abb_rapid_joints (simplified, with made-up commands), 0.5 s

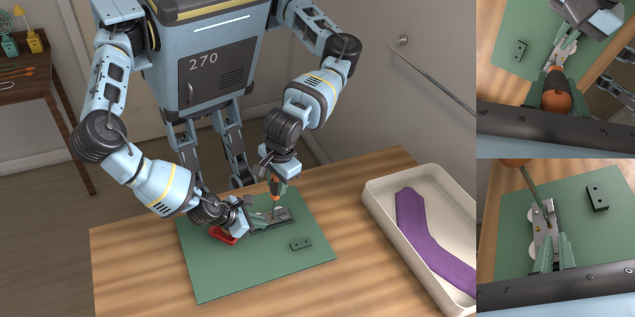R joints 97 33 -129 86 -1 16 -109, 490 -88 46, 14 75 -65, 98 -19 0, 10. L joints 99 1 -91 71 -96 87 -14, 493 -49 187, -1 1 -100, -100 -10 1, 31. Torso joints 481. Base. Camera 993 -451 942, -61 35 -72, 51 86 -1
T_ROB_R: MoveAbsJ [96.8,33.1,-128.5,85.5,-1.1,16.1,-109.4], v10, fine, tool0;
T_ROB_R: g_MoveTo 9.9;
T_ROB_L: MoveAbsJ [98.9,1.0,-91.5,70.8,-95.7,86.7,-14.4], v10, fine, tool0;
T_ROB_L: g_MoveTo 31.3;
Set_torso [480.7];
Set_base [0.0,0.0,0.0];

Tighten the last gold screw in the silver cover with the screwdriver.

T_ROB_R: MoveAbsJ [96.8,33.1,-128.5,85.5,-1.1,16.0,-109.3], v10, fine, tool0;
T_ROB_R: g_MoveTo 0.0;
T_ROB_L: MoveAbsJ [97.6,0.8,-89.7,71.1,-97.4,88.3,50.9], v20, fine, tool0;
T_ROB_L: g_MoveTo 0.2;
Set_base [0.0,-0.1,0.0];
